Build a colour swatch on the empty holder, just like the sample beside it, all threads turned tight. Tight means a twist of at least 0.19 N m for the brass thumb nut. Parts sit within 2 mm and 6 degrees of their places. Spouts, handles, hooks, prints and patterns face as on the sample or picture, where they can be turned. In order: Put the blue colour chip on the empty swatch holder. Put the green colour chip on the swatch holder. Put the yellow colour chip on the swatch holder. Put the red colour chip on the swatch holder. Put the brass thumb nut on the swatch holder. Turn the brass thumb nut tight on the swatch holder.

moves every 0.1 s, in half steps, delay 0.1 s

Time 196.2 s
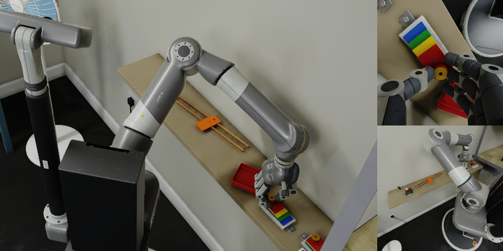C546 R597835499501600500401501513020t500478676i530515676m500521678r470515676e521746558

R498500501500602500500t500503499m500497499
R498500501500598500500t500499500i500501500m500501500
R498500501500562500500t500498500i500502500m500502500r500502500
R500500500501522502500t500497500i500504500m500504500r500504500
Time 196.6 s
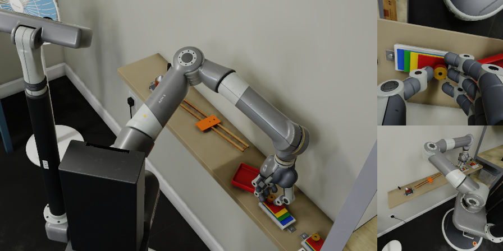C546 R597835499501600500439500579022t500477677i530515676m500522678r470515676e525762566

Rt500497499i500505500m500504500r500505500
Rt500496499i500506501r500507501
Ri500506501m500501499r500506501
Rt500498500r500505502
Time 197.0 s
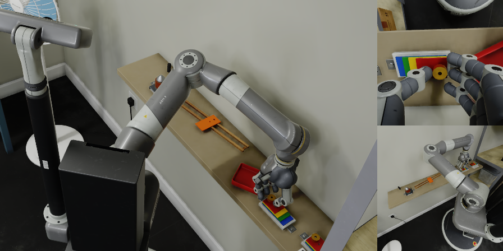C546 R597835499500600500447500585029t500474676i530520676m500526679r470520676e525763566

Ri500503501r500503501
R500500500500494500500
R500498500500458500500r500501500
R499498498499416498500
